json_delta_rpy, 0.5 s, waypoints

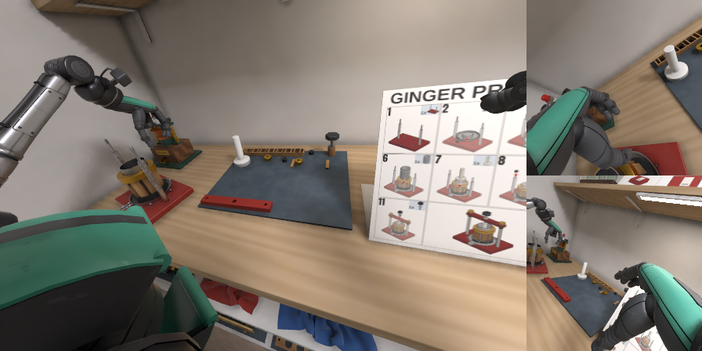R 374 0 272, -4 64 -77, 49 68 54, 96, tips 15 -12 123, 21 106 124, 4 106 125, -13 107 122, -28 104 102. L 281 686 203, 0 1 -100, -86 -51 0, 55, tips 15 -8 125, 24 -79 126, 6 -78 125, -10 -40 66, -21 -39 59. Base. Head 46 26. Camera 169 66 366, 51 64 -57, 70 -70 -17

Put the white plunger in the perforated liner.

{"right": {"position": {"x": -0.3, "y": 0.3, "z": -0.1}}, "left": {"position": {"x": 117.3, "y": -42.6, "z": -19.1}, "rotation": {"roll": -0.3, "pitch": 0.1, "yaw": 21.5}, "grip": 0.46, "thumb": {"thumb_x": 0.2, "thumb_y": -8.0, "thumb_z": 0.2}, "index": {"index_x": 0.0, "index_y": 4.2, "index_z": -0.2}, "middle": {"middle_x": 0.0, "middle_y": 4.2, "middle_z": -0.1}, "ring": {"ring_x": -0.1, "ring_y": 0.0, "ring_z": 0.8}, "little": {"little_x": 0.0, "little_y": 0.0, "little_z": 1.1}}, "base": {"forward": -0.1, "left": 0.0, "turn_left": 0.0}, "head": {"pan": -0.1, "tilt": -0.1}}
